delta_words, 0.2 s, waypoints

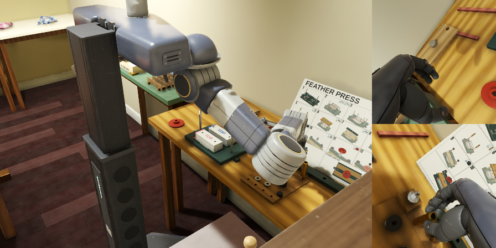R 348 716 969, 0 100 0, 42 0 91, 11, tips 16 31 124, 24 57 125, 6 56 125, -10 40 61, -21 40 54. L -77 604 1456, 1 100 0, -98 1 -17, 52, tips 15 -13 124, 24 -80 125, 6 -80 125, -10 -40 66, -22 -40 59. Base. Camera 807, -2 51 86, 100 3 0

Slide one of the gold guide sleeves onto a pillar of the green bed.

R left 18 up 22 away 18 tipaway 0 close 11t501511498i499494498m500494497r500501497l500501498 L right 0 open 1t500501500i500500500m500500500r500500500l501500499 B500500500
